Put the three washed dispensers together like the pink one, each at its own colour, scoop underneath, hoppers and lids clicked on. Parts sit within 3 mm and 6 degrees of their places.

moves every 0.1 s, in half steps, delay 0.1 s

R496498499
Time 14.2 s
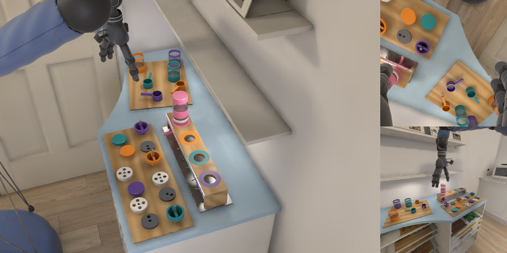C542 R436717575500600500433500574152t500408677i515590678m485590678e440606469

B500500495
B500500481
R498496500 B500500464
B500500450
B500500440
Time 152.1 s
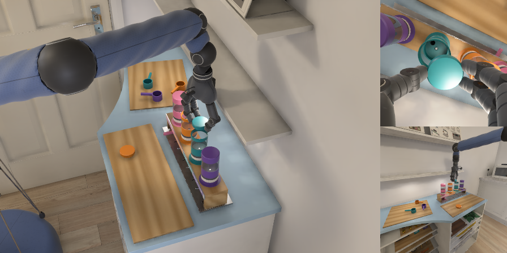C542 R509733514498600501437498578048t500465676i515536678m485535678e433625437

R494500472500500506500
R494502476
R495506484
R496506494
R496508500
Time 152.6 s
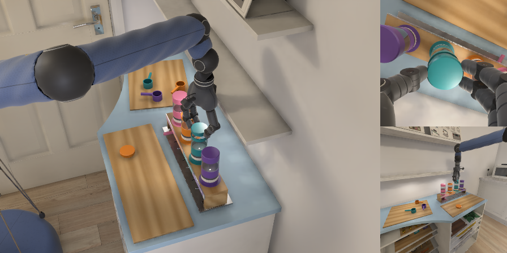C542 R508735508495600502438496578048t500465676i515536678m485535678e432626433

R496508502
R496508500
R496504500
hold
R498500500
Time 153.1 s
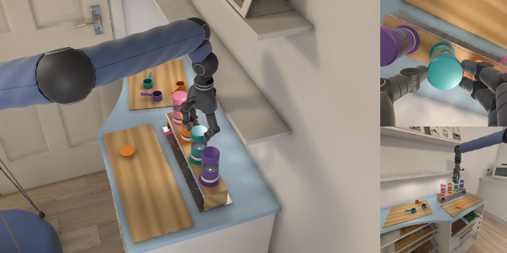C542 R508737508495600502438496578048t500465676i515536678m485535678e433628433

R498504500
R496508500
R496510500
R498512500
R498512500
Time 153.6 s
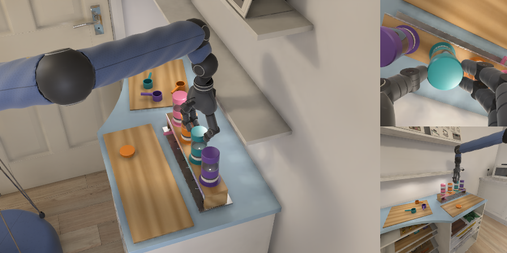C542 R508738508496600502438496578048t500465676i515536678m485535678e433628432

R496512500
hold
R496504500
R496498500
R496498500
hold
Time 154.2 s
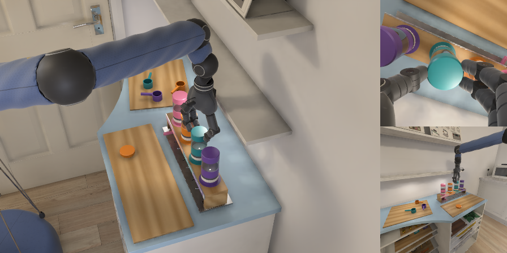C542 R508738508495600502438496578048t500465676i515536678m485535678e433629433

hold
R496496500t500514497i500488498m500489498
Rt500501500i500499500m500499500
R496494500t500499500i500501500m500501500
R496490500t500498500i500503500m500502500
R494474500t500497500i500503500m500503500e499488508
R486456497500498500500t500492500i500508500m500508500
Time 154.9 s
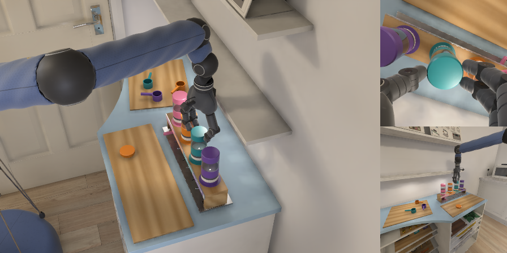C542 R508737508495600502438496578053t500462676i515538678m485538678e433628432

R455456488t500489500i500509500m500511500
R424472478500498498500m500508500
R406494480502496498500e470506428
R403514488502494498500e475512438
R406534508500494498500
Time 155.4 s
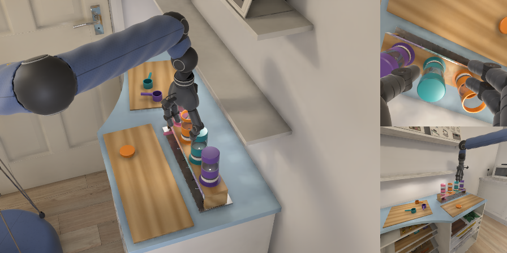C542 R492731504497600502436497576073t500452676i515547678m485548678e426625420

R412548525502494500500
R417554535502494500500
R421558537502494500500
R425558540502494498500e510524501
R425560542504492498500e513524507
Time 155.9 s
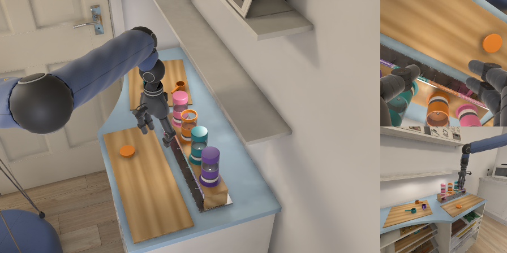C542 R470745511500600503431498573074t500451676i515547678m485548678e425631413

R427558544504492498500e515524513
R429560544502494498500e522528518
R432560546502494498500e524528524
R432562546504494498500e525528530
R436560546e525526534
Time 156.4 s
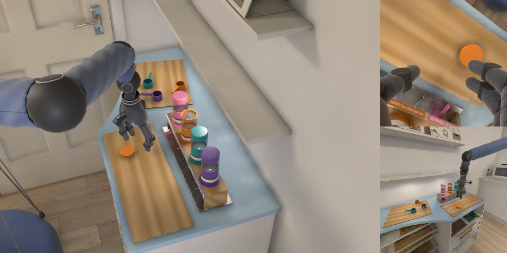C542 R451762523502600504427499568074t500451676i515547678m485548678e430636419

R441552541504496500500e523528532
R453540532502496500500e522542520
R468528523e518554504
R483514511
hold
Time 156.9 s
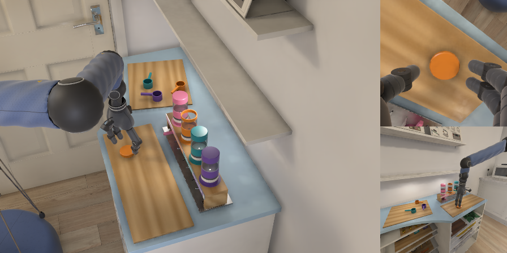C542 R439774531503600505425499566074t500451676i515547678m485548678e436644428

hold
hold
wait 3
R498496500
hold
hold
